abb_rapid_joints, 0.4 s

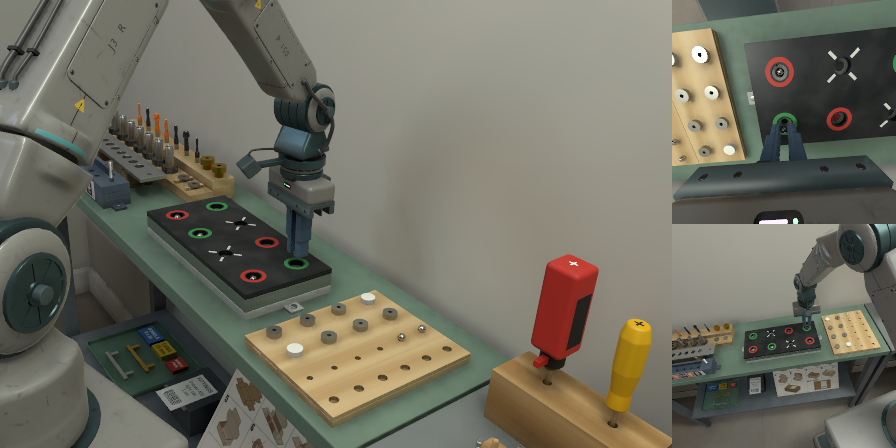R joints -19 38 -10 101 10 41 17, 569 101 74, 0 0 -100, 23 97 0, 10. Torso joints 530. Base. Camera -146 -526 552, 72 56 -42, 63 -77 6
MoveAbsJ [-18.8,38.2,-10.3,101.4,9.8,41.5,16.8], vmax, fine, tool0;
g_MoveTo 10.2;
Set_torso [530.1];
Set_base [0.0,0.0,0.0];

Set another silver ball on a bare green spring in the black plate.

MoveAbsJ [-18.6,40.0,-9.7,101.6,10.3,39.4,16.6], vmax, fine, tool0;
g_MoveTo 6.2;
